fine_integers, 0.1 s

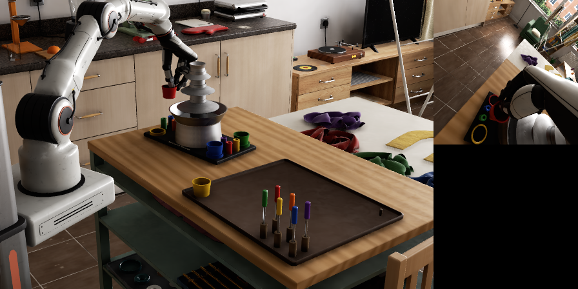R 840 186 1047, -16 3 -99, 96 -24 -16, 0, tips 21 57 176, 34 73 178, 8 75 177, -14 61 79, -31 59 72. Base. Camera -939 -1165 1703, 78 51 -37, 55 -84 0
83954,18588,104729,-23827,-18558,1611,0,2127,5725,17552,3397,7277,17773,837,7540,17711,-1413,6109,7940,-3136,5945,7218,0,0,0

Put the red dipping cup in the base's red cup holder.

87595,17112,101880,-23699,-18834,1419,0,2339,7153,17049,3173,6541,17489,794,6844,17369,-1430,6144,7908,-3067,5896,7251,18,-2,-3
